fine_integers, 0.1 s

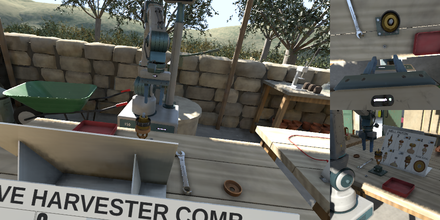R 375 98 201, 1 0 -100, 5 -100 0, 48. Base. Camera 1022 183 442, -92 -5 -39, -10 99 10
37522,9813,20062,-31405,-747,-101,4809,0,0,0

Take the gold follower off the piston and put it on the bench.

41545,8979,21154,-31432,-739,-11,4809,-5,0,2
